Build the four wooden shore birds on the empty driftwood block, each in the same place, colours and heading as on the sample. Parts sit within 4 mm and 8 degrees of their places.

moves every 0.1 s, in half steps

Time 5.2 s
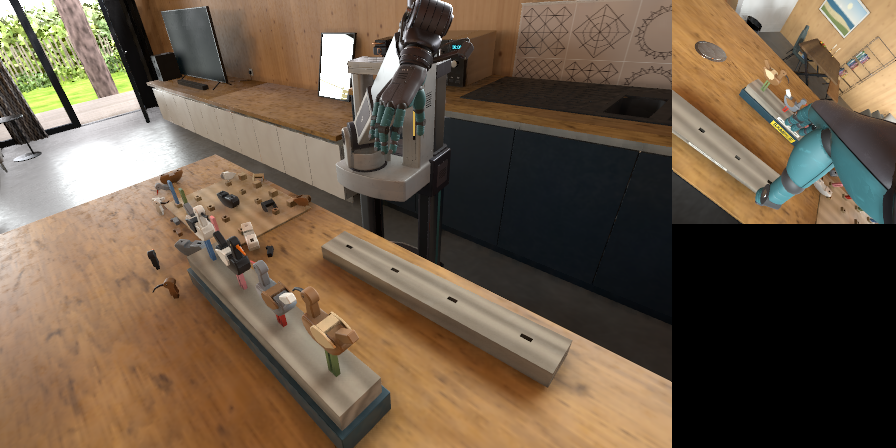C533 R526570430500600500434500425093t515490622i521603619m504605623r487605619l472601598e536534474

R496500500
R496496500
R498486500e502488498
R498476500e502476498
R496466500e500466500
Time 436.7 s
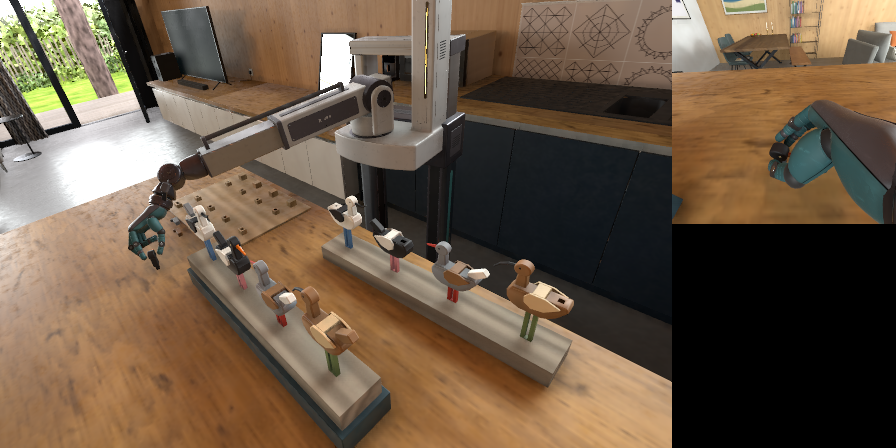C533 R352642453526576441408501460026t515526623i524566623m506568623r491531578l481532571e384603508

Rt500506499i500493499m500494499
Rt500506500i500494499m500494500
Ri500495499m500494500
Rt500499500i500502500m500495500
hold
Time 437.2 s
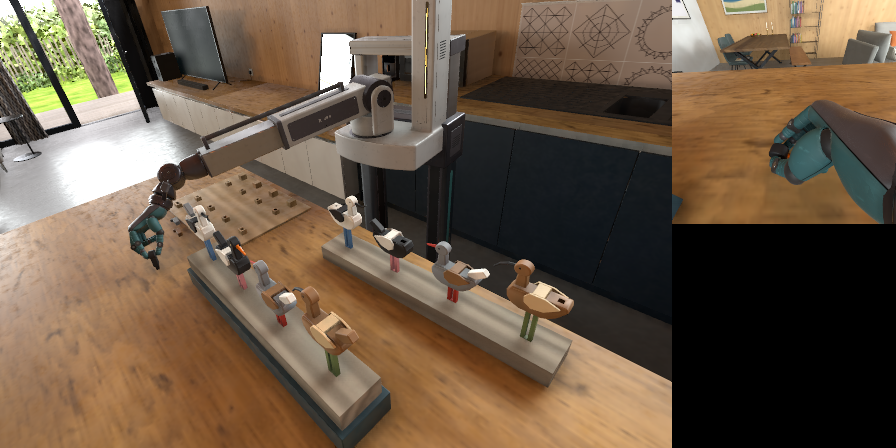C533 R352642453526576441408501460017t515530623i524562623m506561623r491531578l481532571e384602508

Rt500507498i499499500m500498499l501500500
Rt501513496i499495499m500497498r500499496l501500497
Rt501516495i499493499m500496498l502499496
Rt501513496m500494497r500499496
Rt501512496r500499496l502500496
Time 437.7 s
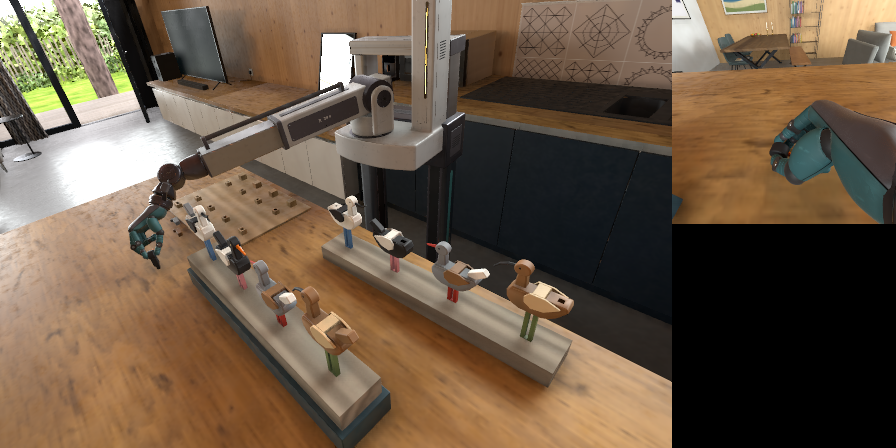C533 R352642453526576441408501460014t515533622i523561623m506561623r491530574l482531567e384603508

Rr500499496l502500496
Rr500499496l501500496
R500498500t501511497i499495499r500499496l501500496
R500488500t501510497r500499496l501500496
R498476502t501509497i500496499m500495498r500499496l501500496
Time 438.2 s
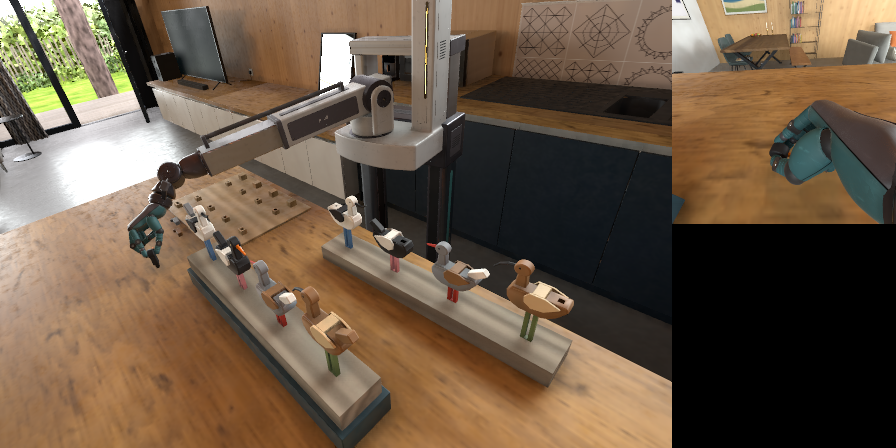C533 R352640453526576441408501460014t515532622i523561623m506561623r492529569l483531560e385602508

R497462510500506500500r500499496
R496452524500514500500t501509497i500497499r500500496
R495456542500524500500m499496498
R494468556500532500500t501508498m499496499
R494478564500534500500r500501498l500500501
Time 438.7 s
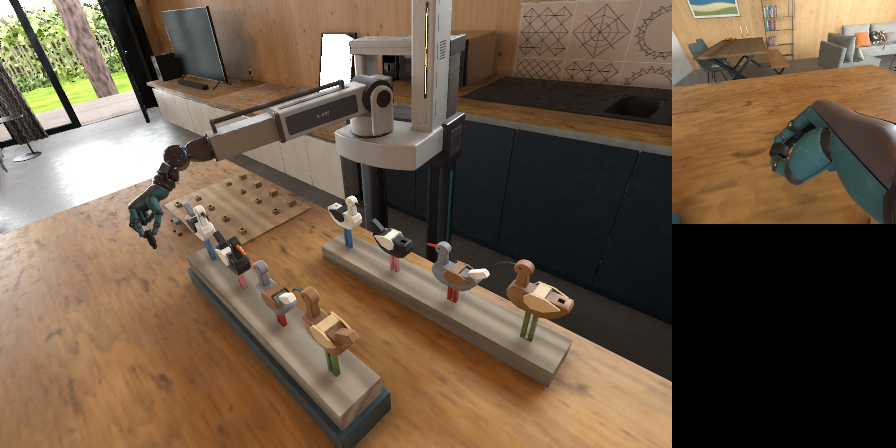C533 R350631462516576437403501476014t515532622i524561623m506561623r492528566l483531557e391592514

R492486564500536500500
R492488564500538500500
R492486564502538500500
R492486564502536500500
R492486566500536500500l501500502
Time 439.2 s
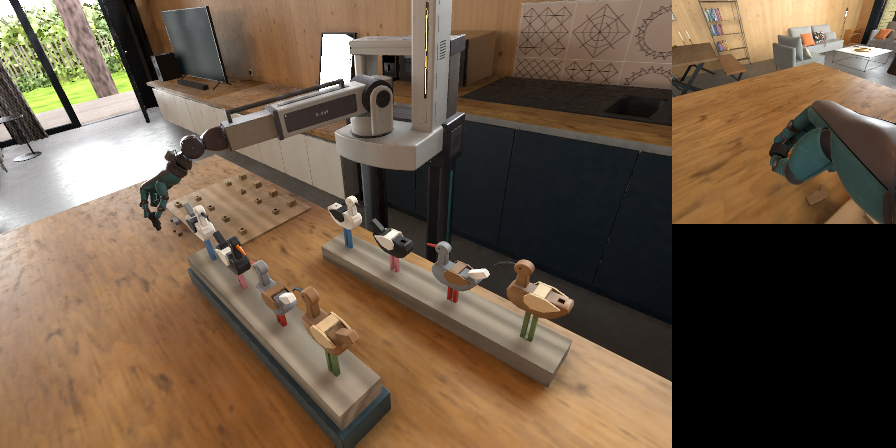C533 R347626482492576436401501514014t515532622i524561623m506561623r492529565l483531557e401589523

R492488564500538500500
R492488562502538500500
R492488560502536500500
R492488562502538500500
R490488563502538500500
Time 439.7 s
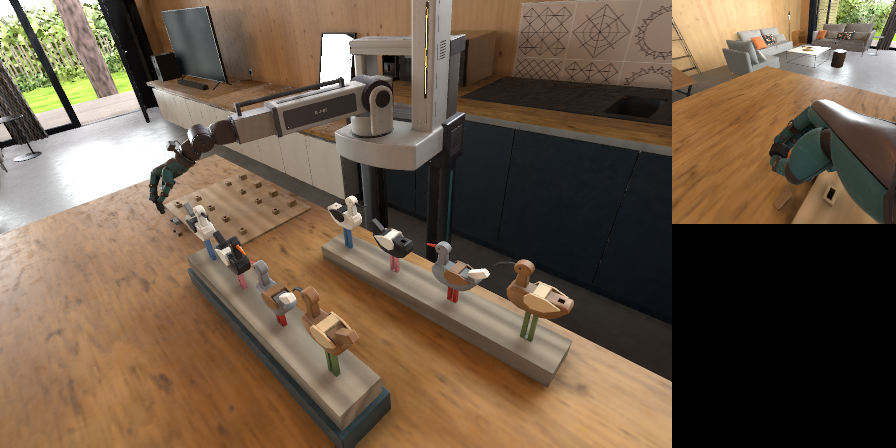C533 R345622500470577443412501547014t515532622i524561623m506561623r492529566l483531558e407586528

R490488561500538500500
R490488561500538500500
R490488561502538500500
R490488559502536500500
R490488553502534500500
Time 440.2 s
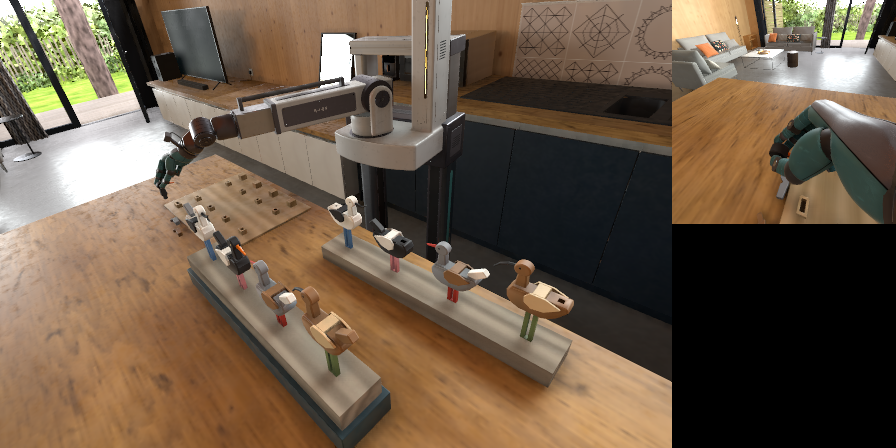C533 R342618517453576456433501574014t515532622i524561623m506561623r492529566l483531558e409582531

R491492546502530500500
R494494536500524500500
R497496520
R498500504502504500500
hold
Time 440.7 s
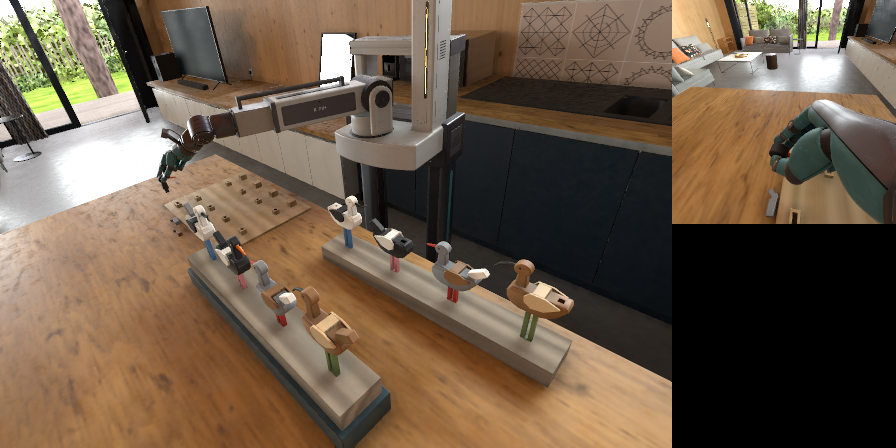C533 R340617524447577464444500583014t515532622i524561623m506561623r492529566l483531558e408581531

R498500498
hold
B500503500
B500507500
B501510500
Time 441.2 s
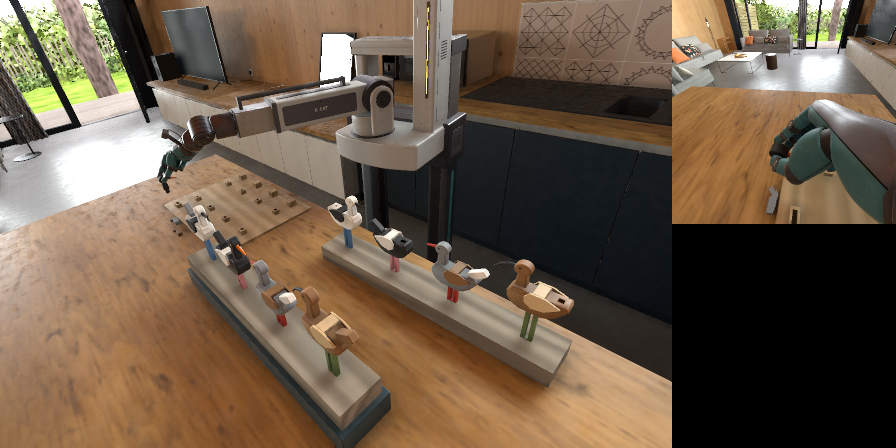C533 R342617523447577464444500583014t515532622i524561623m506561623r492529566l483531558e409581530

B501515500
B501519500
B501523500
B501528500
B502532500
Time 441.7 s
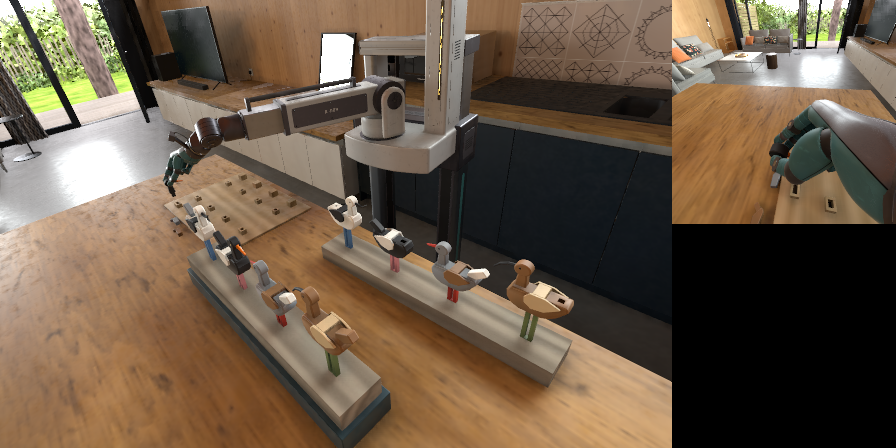C533 R349617515447577464444500583014t515532622i524561623m506561623r492529566l483531558e417581522

B502536500
B502539500
B502543500
B502548500
B503550500
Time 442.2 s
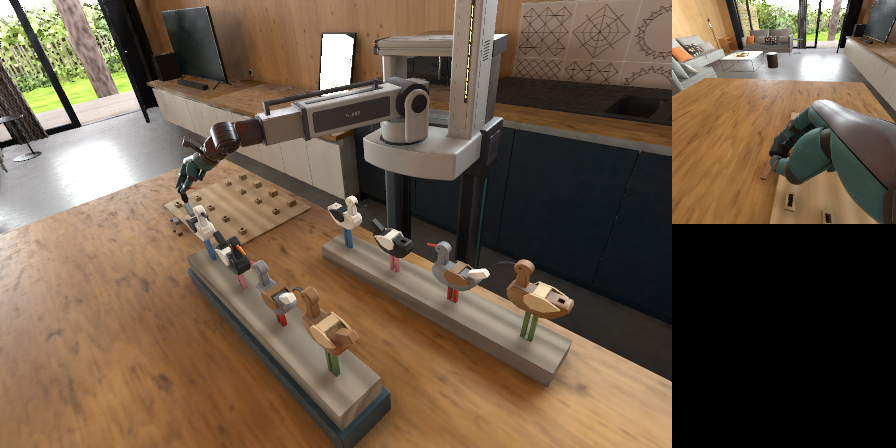C533 R368617498447577464444500583014t515532622i524561623m506561623r492529566l483531558e433581507

B503553500
B503556500
B503559500
B503561500
B503564500
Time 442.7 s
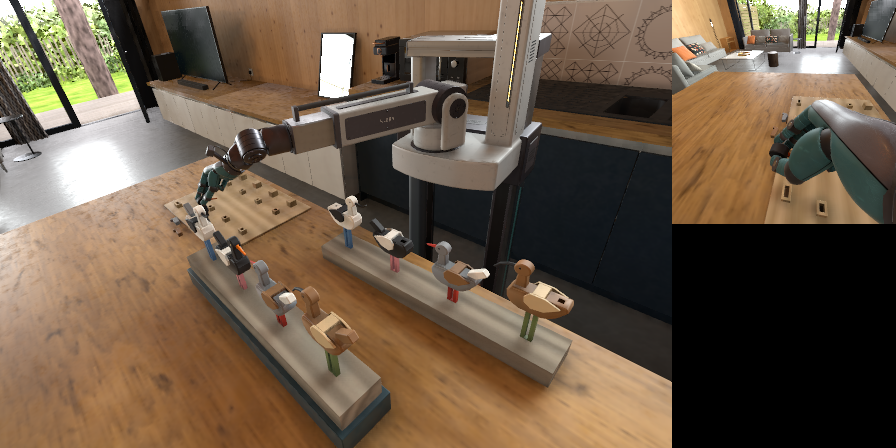C533 R392617475447577464444500583014t515532622i524561623m506561623r492529566l483531558e456581485

B503566501
B503567501
B503570500
B504570500
B504572500
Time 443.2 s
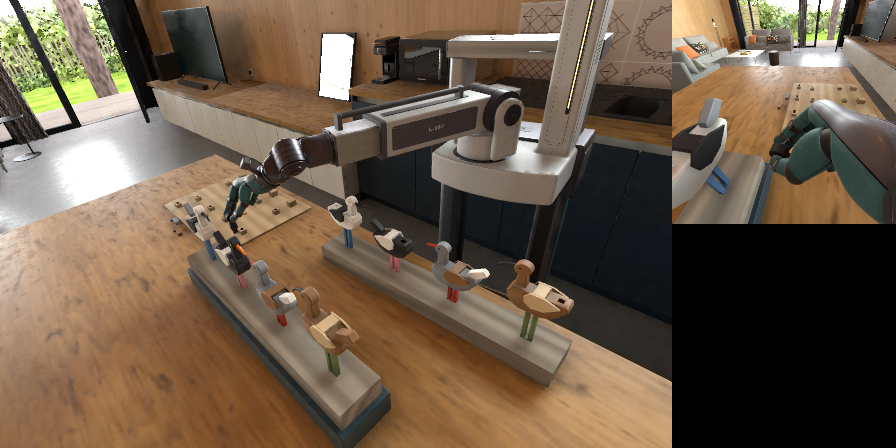C533 R420617449447577464444500583014t515532622i524561623m506561623r492529566l483531558e484581459

B504572500
B504573500
B503574500
B503574500
B504572500
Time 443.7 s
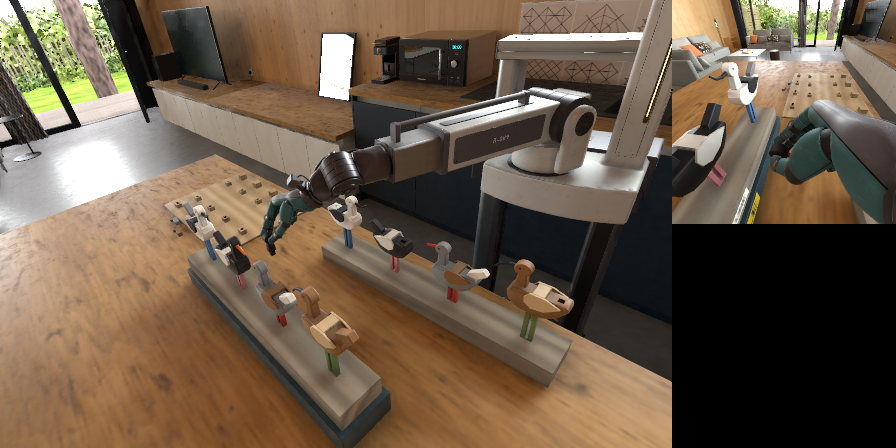C533 R449617421447577464444500583014t515532622i524561623m506561623r492529566l483531558e513581431

B504573500
B504572500
B503570500
B503569500
B503568500
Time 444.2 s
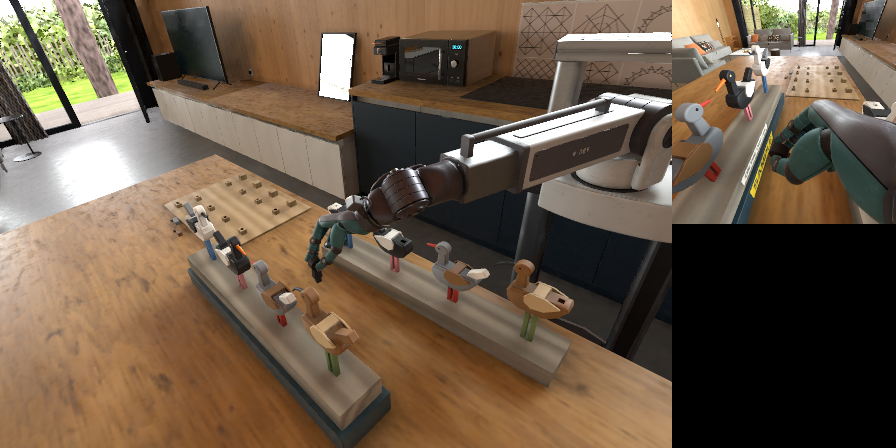C533 R478617394447577464444500583014t515532622i524561623m506561623r492529566l483531558e542581404

B503565500
B503563500
B503561501
B503558501
B503555500
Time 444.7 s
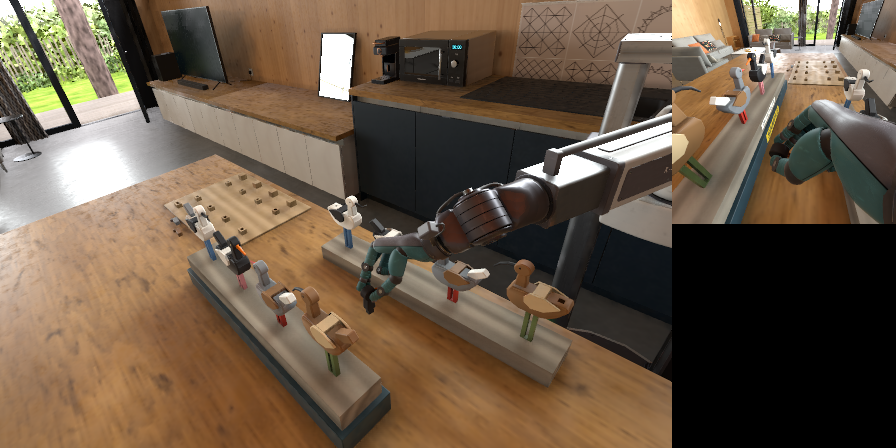C533 R503617371447577464443500582014t515532622i524561623m506561623r492529566l483531558e568581380

B503552500
B503549500
B502547500
B502543500
B502539500
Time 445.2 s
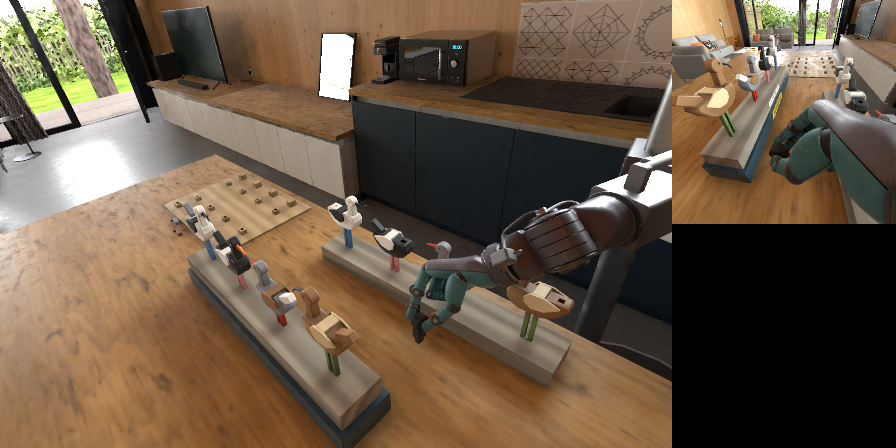C533 R522617353447577464443500582014t515532622i524561623m506561623r492529566l483531558e587581362

B502535500
B502531500
B501527500
B501523500
B501519500
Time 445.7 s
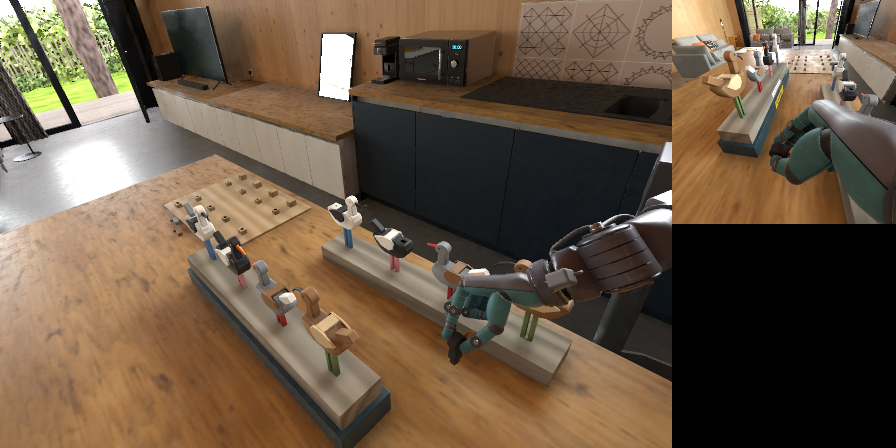C533 R533617343447577464443500583014t515532622i524561623m506561623r492529566l483531558e599581350

B501514500
B501510500
B500505500
hold
Rt502507498i499496499
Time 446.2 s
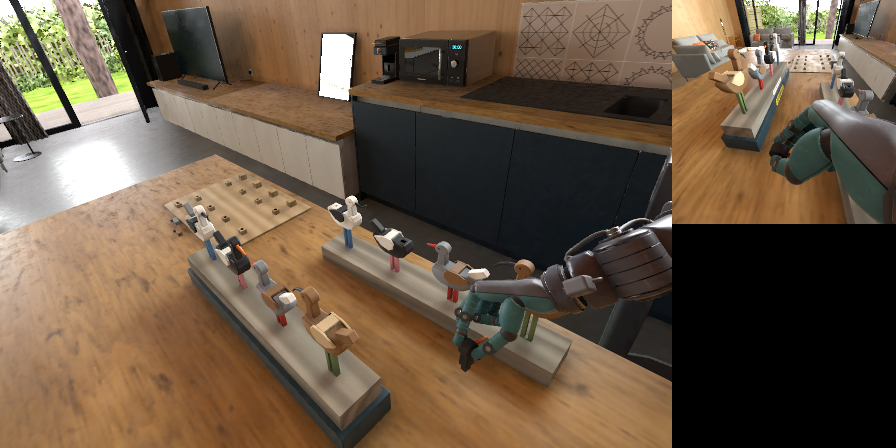C533 R535617340447577464443500583014t515532622i524561623m506561623r492529566l483531558e602581347

hold
hold
hold
hold
R497496514500510498500
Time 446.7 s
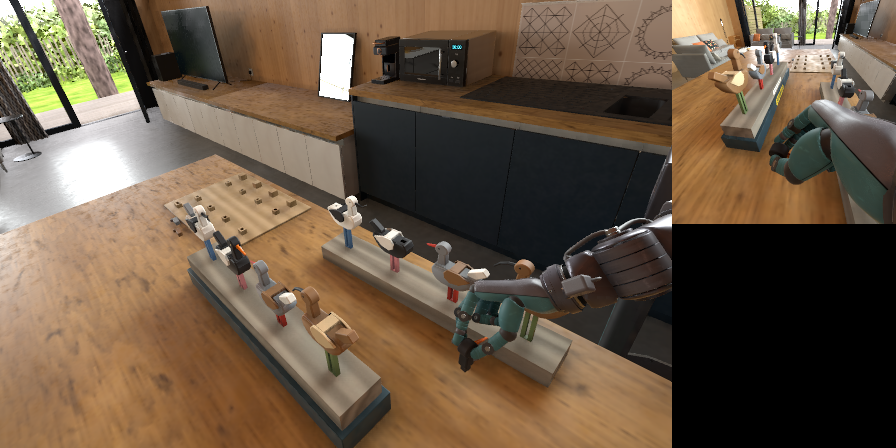C533 R535617341447577464444500583014t516532622i524561623m506561623r492529566l483531558e602581347

R494492532500520498500
R491490546502528496500
R488488553502532496500
R488486557502536496500
R488484561502538494500
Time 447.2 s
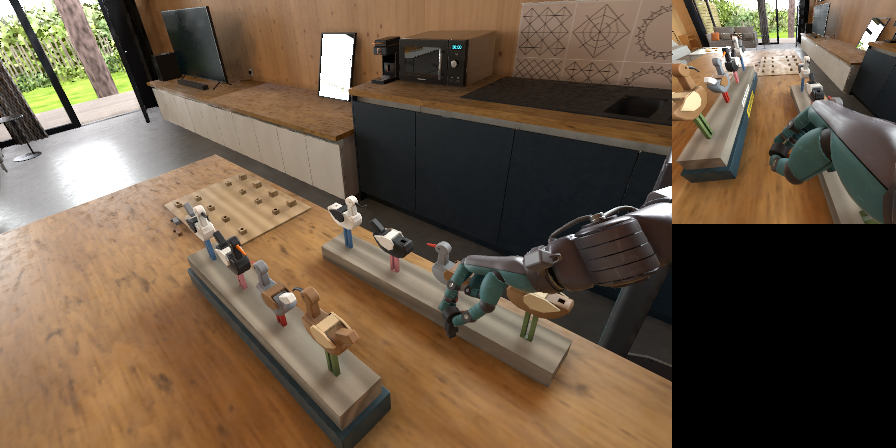C533 R532614355442579481470501595014t516532622i524561623m506561623r492529566l483531558e597578348

R488484561502538494500
R488486561500540494500t500508498m500497499
R486486561500540494500
R486484561500538494500
R486484561500538494500
